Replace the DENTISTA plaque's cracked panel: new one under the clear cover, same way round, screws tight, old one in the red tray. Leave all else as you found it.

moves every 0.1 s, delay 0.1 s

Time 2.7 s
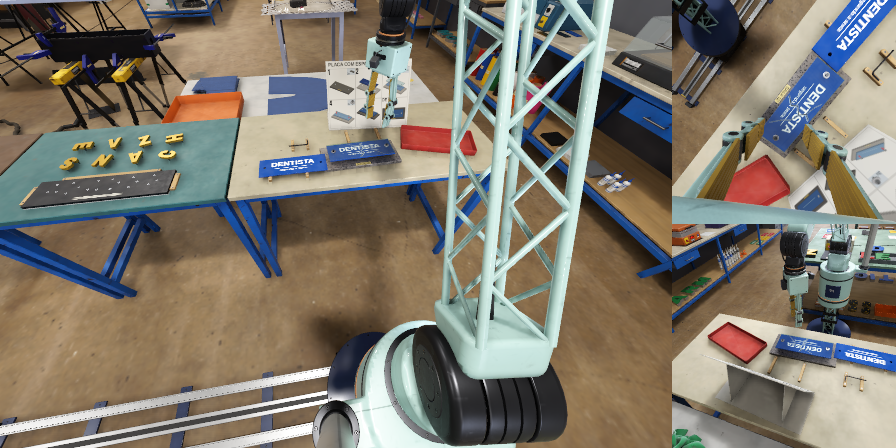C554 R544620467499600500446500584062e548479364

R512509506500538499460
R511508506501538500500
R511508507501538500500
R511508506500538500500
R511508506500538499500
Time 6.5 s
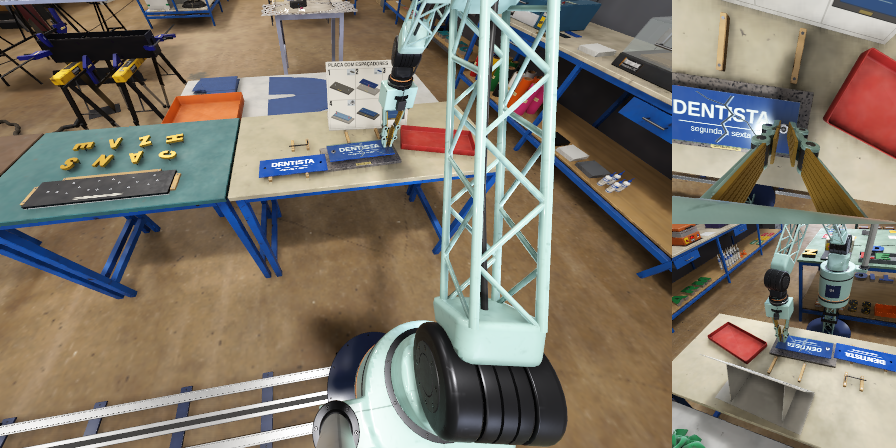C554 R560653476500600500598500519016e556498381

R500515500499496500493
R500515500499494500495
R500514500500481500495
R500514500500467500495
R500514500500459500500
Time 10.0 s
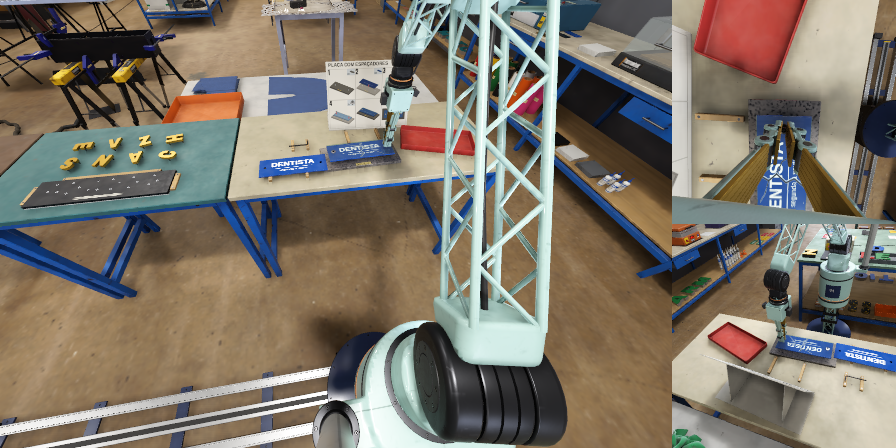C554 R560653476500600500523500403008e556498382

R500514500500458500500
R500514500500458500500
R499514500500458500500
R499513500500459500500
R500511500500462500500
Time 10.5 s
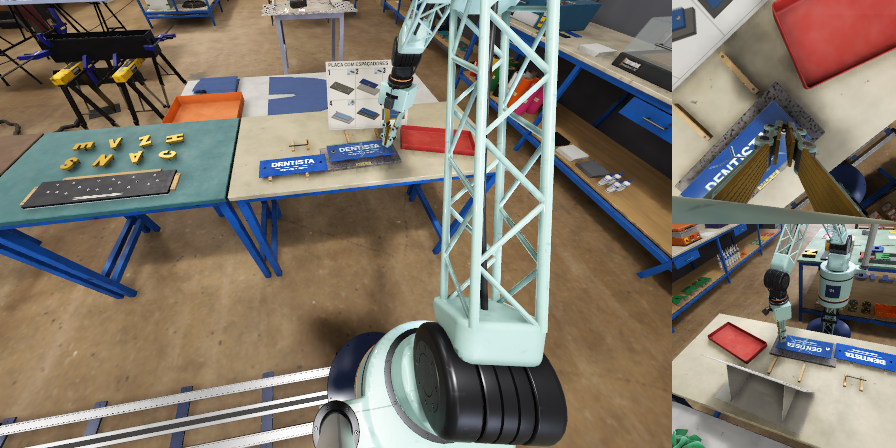C554 R560653476500600500584500445008e556498382

R500505500500472500500
R500500500500482500500
R500499500
hold
hold
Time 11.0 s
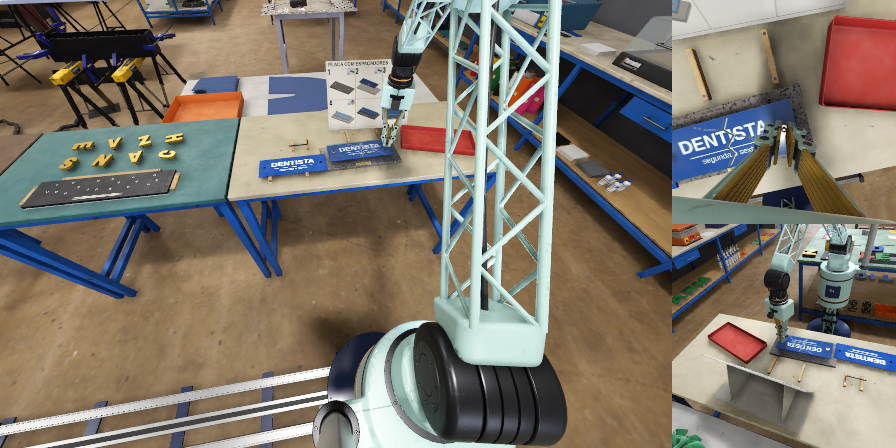C554 R560653476500600500598500478008e556498381

R500498500500501500510
R500498500500506500506
R500497500500520500500
R500497500500533500500
R500500500500540500500
R500501500500541500500
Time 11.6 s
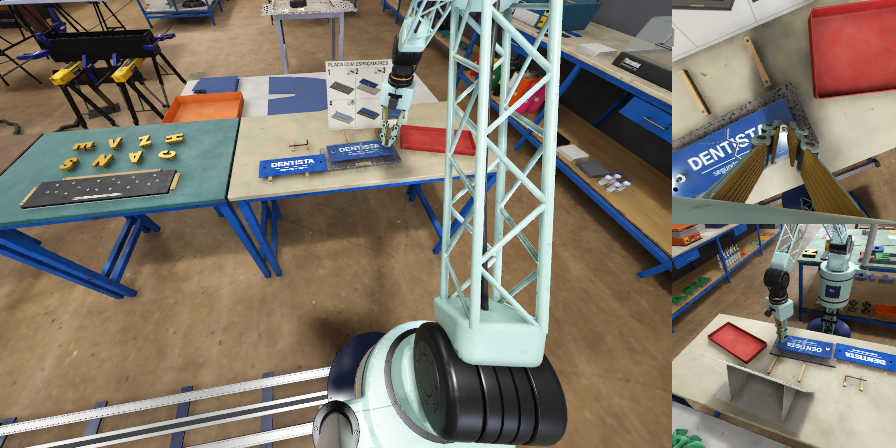C554 R560652476500600500585500447015e556497380

R500500500500541500500
R500500500500541500500
R500500500500540500500
R500501500500540500500
R500501500500541500500
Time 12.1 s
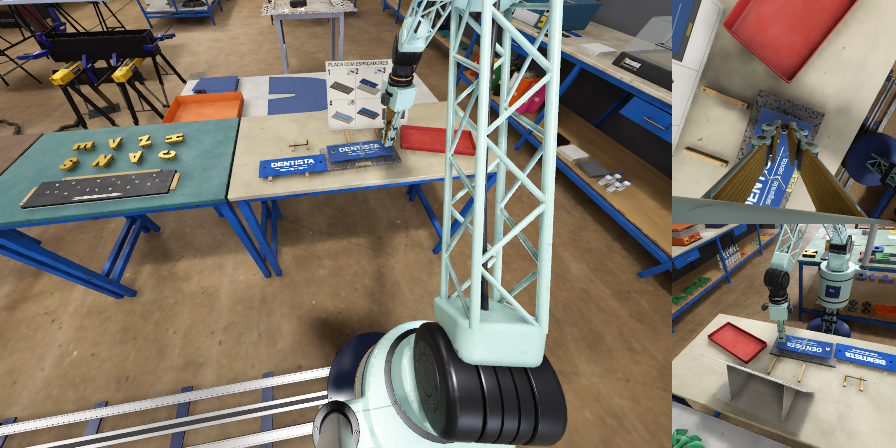C554 R560652476500600500525500403015e556497380

R500500500500541500500
R500500500500541500500
R500500500500540500500
R500501500500540500500
R500500500500541500500
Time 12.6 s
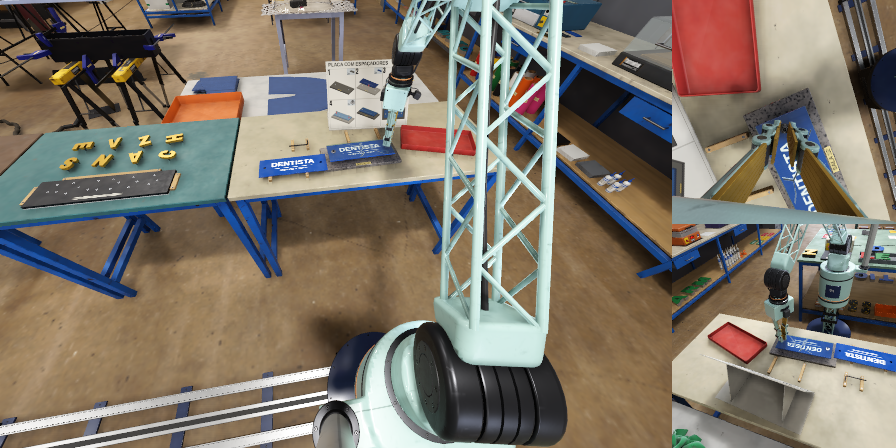C554 R560652476500600500452500412015e556497380

R500500500500541500500
R500500500500540500500
R500500500500540500500
R500500500500541500500
R500500500500541500500
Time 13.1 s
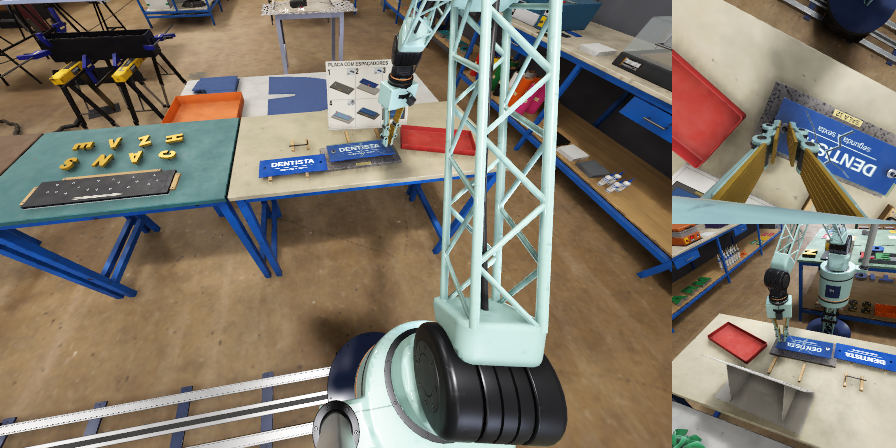C554 R560652476500600500405500469015e556497380

R500500500500540500500
R500500500500540500500
R500500500500541500500
R500500500500541500500
R500500500500541500500
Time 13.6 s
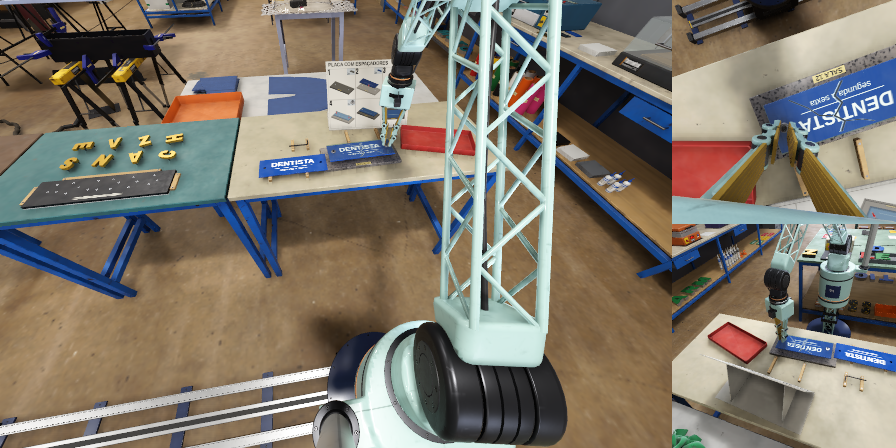C554 R560652476500600500410500544015e556498381

R500500500500540500500
R500501500500540500500
R500500500500540500500
R500500500500541500500
R500500500500541500500
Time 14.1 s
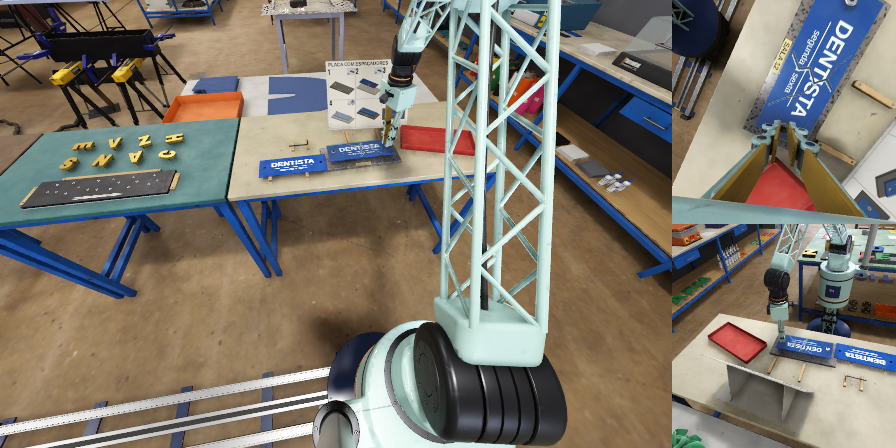C554 R560652476500600500464501593015e556498381

R500500500500541500500
R500500500501541500500
R500500499501540500500
R500500499500540500500
R500500500500541500500
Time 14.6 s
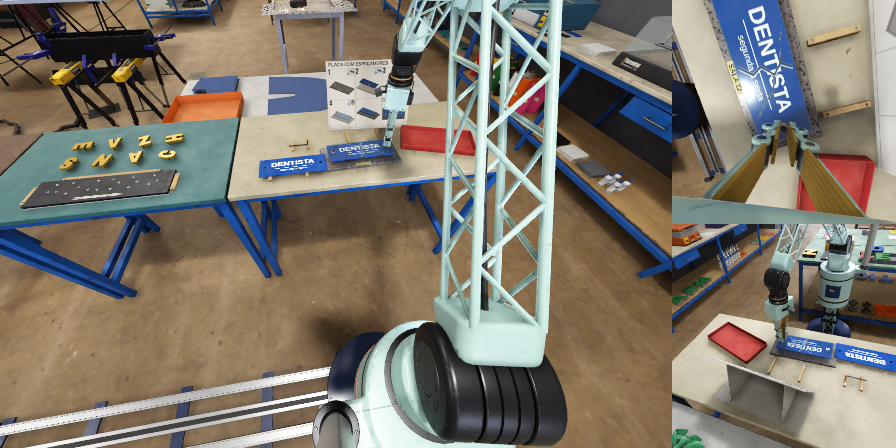C554 R560652475500600500538500593015e556497380

R500500501500541500500
R499500500500541500500
R500501500500541500500
R500501500500540500500
R500501500500537500500
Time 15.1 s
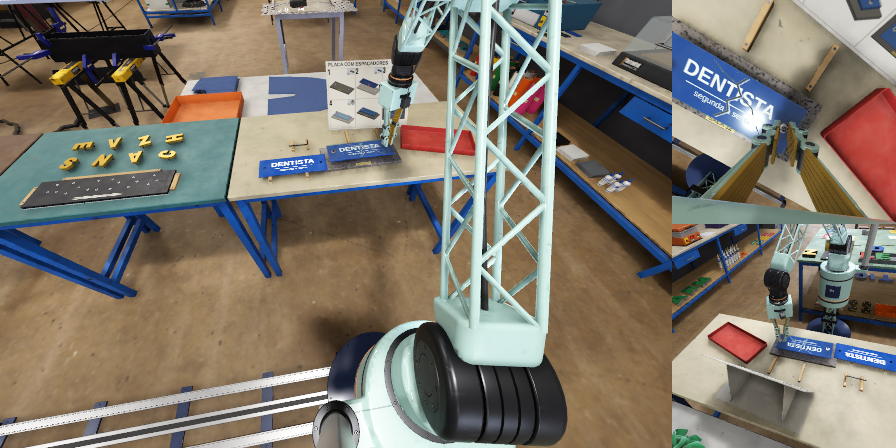C554 R560652476500600500591500541015e556498381

R500502500500524500500
R500504500500509500500
hold
hold
R500503500500498500493
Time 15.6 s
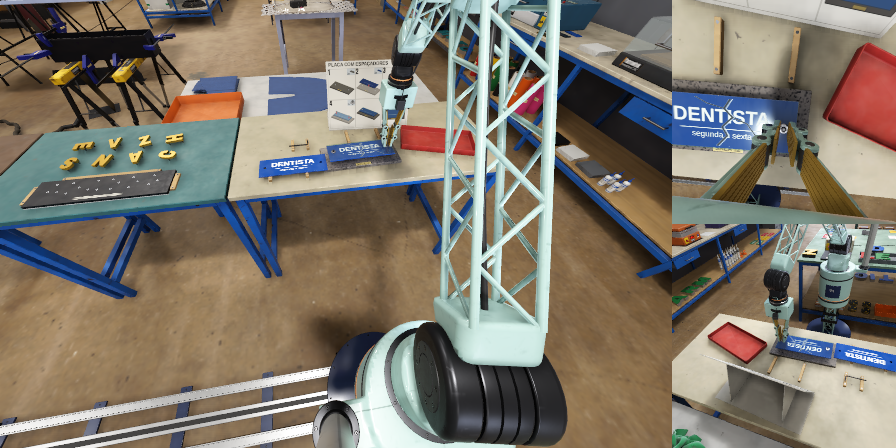C554 R560653476500600500599500513015e556498381

R500503500500494500493
R500503500500480500493
R500503500500467500490
R500502500500460500500
R500502500500458500500
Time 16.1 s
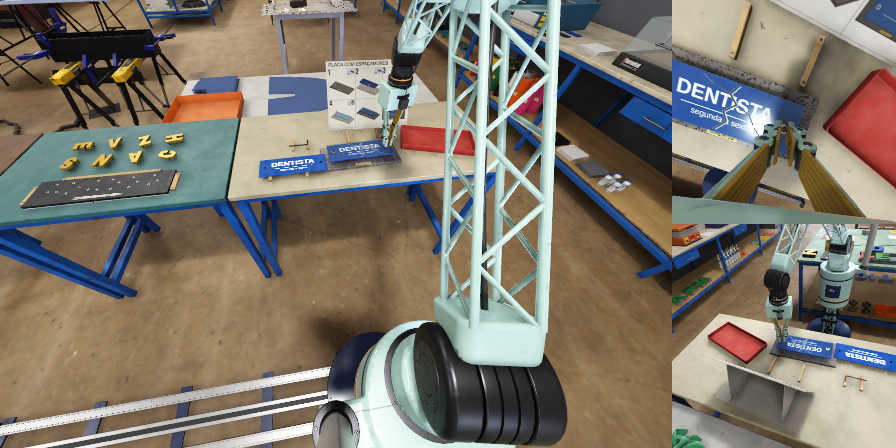C554 R559653476500600500586500551009e556498381

R501502500500457500500
R501502500500458500500
R501502500500458500500
R501502500500458500500
R501502500500458500500
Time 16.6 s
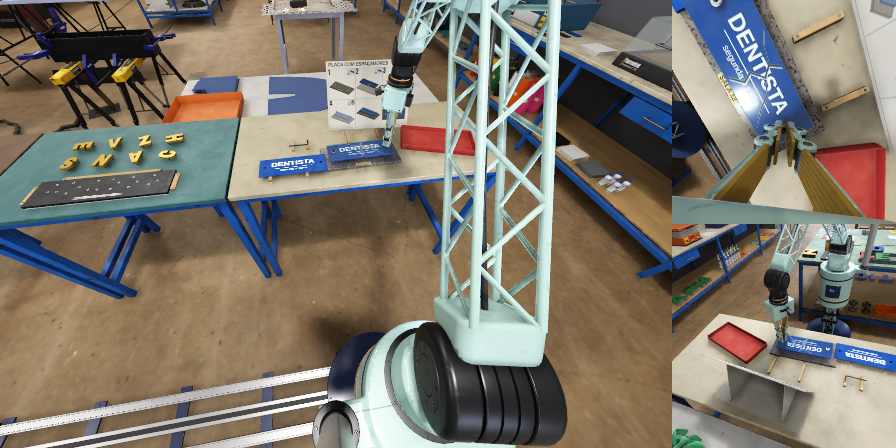C554 R559653476500600500526500596009e556498381

R501502500500458500500
R501501500500458500500
R501501501500458499500
R501501501500459499500
R501501501500459500500
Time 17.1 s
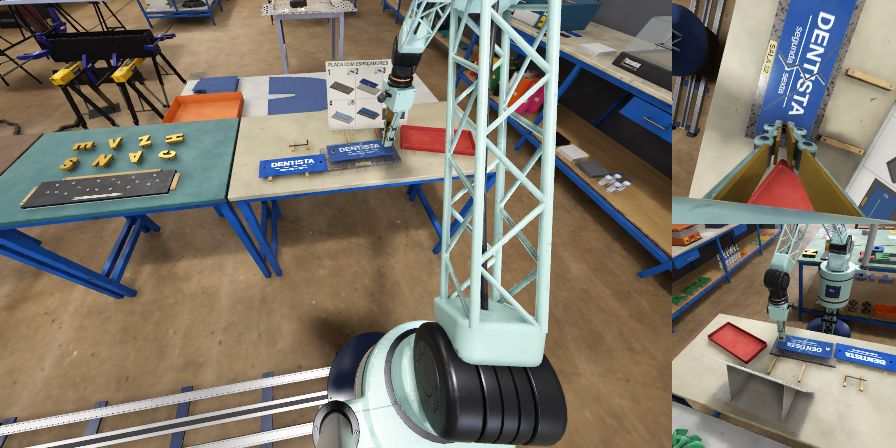C554 R559653475500600499453501588009e556498381

R501501501500458500500
R501501501501458500500
R501501501501458499500
R501501501500458500500
R500501501500458500500
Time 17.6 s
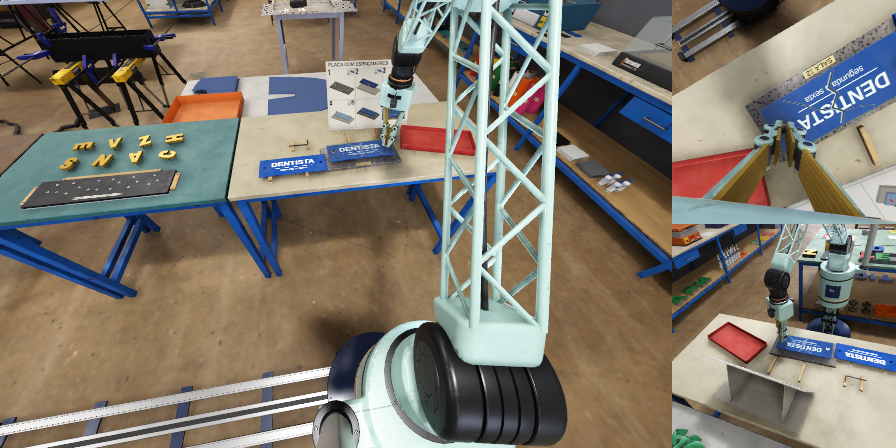C554 R560653475500600500405500532009e556498381

R501501501500458500500
R500501501501458499500
R500501501500458499500
R500500501500458500500
R500500501500458500500
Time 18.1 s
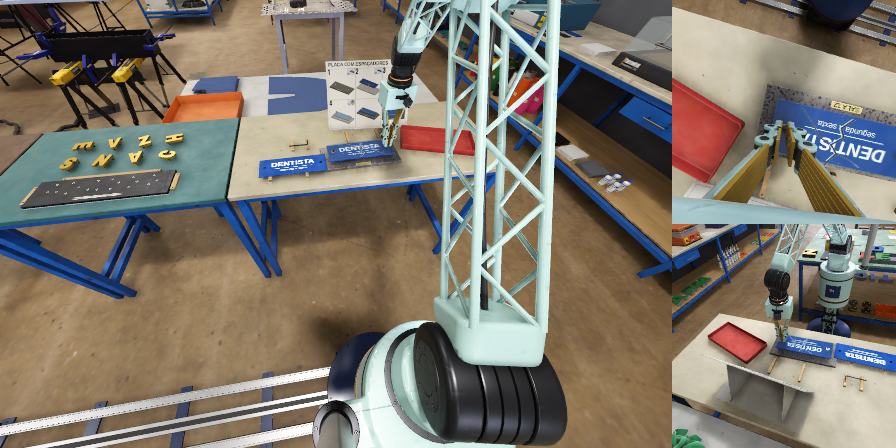C554 R560653475500600499409500458009e556498381

R500500501501458500500
R500500501501458500500
R500500501500459500500
R500500501500459500500
R500500501500459500500
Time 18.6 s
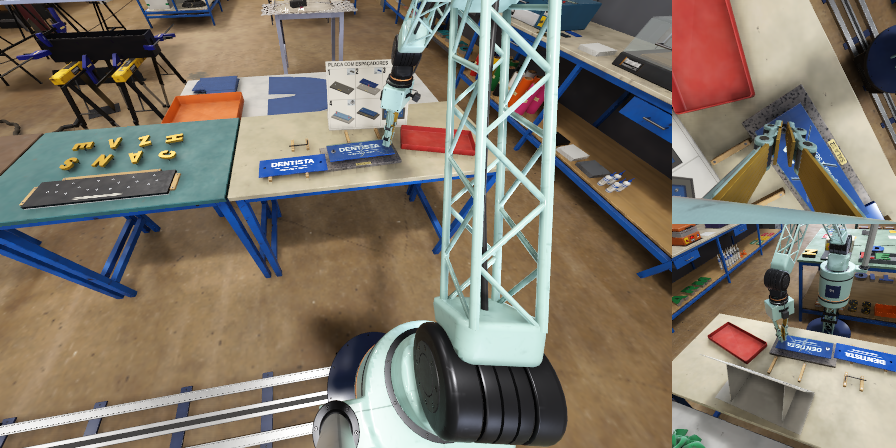C554 R560652475500600499463500407009e556498381

R500500501500459500500
R500500501500459500500
R500500501500459500500
R500500500501459500500
R500500500500459500500
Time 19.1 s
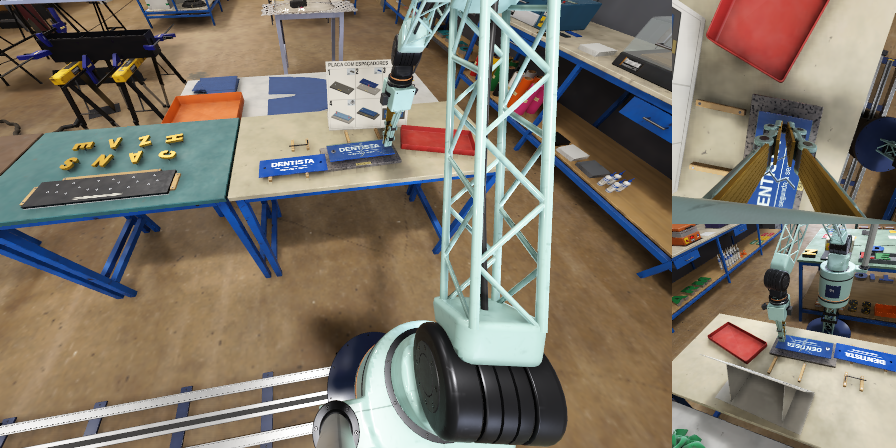C554 R560652475500600500538500407009e556498381

R500500500500459500500
R500499500499459500500
R500499500500459500500
R500499500500460500500
R500499500500462500500
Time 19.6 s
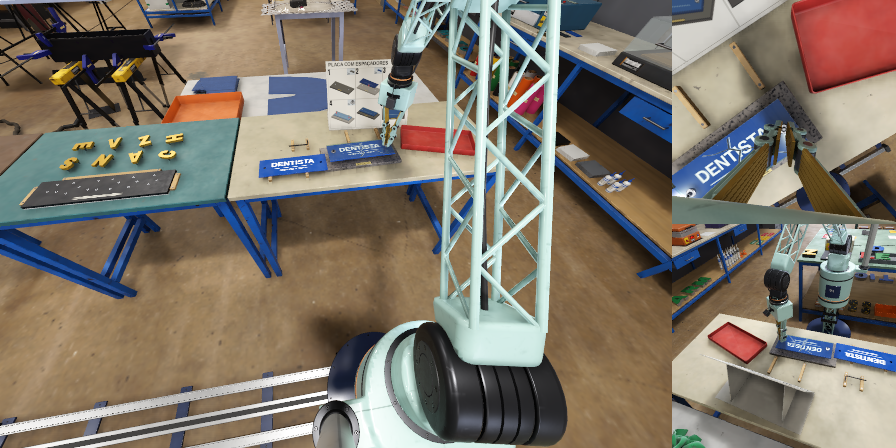C554 R560652476500600500591500459009e556498381

R500499500500476500500
hold
hold
hold
R500499500500502500518
R500499500500506500500
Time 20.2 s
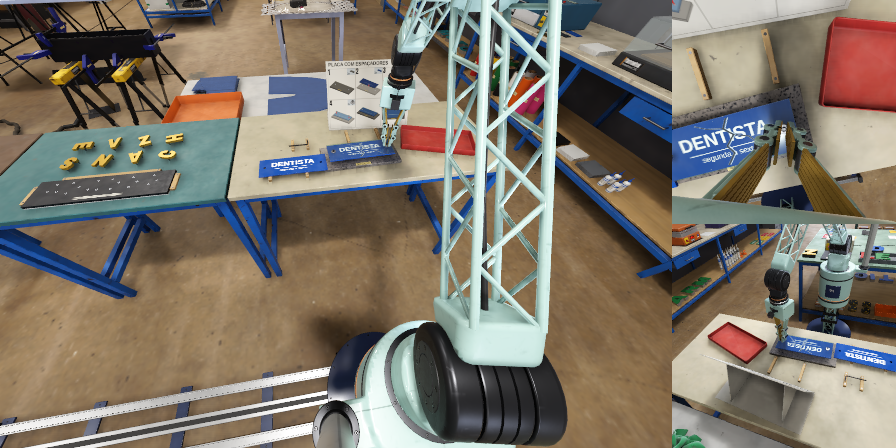C554 R560652476500600500598500479009e556498380

R500500500500520500500
R500501500500533500500
R500500500500540500500
R500499500500541500500
R500500500500541500500
